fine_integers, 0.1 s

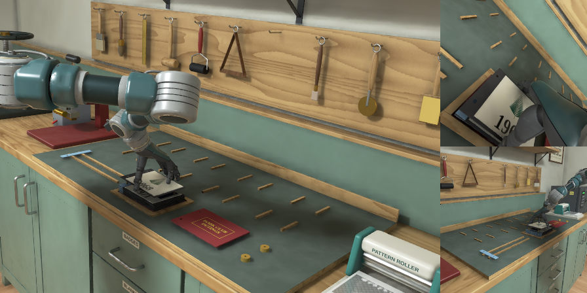R 427 -326 66, -11 -4 -99, 90 -43 -8, 96, tips 11 -11 123, 24 127 113, 3 113 126, -15 127 112, -27 75 110. Base. Camera -765 -840 612, 92 24 -31, 27 -96 6
42666,-32604,6554,-26316,-16610,1707,9600,1130,-1121,12294,2374,12701,11293,326,11297,12587,-1454,12709,11249,-2744,7481,10972,0,0,0

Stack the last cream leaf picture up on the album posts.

42638,-32601,7701,-26309,-16619,1705,9600,1180,-505,12486,2371,12724,11321,359,10844,12719,-1452,12721,11243,-2742,7475,10974,1,10,-1
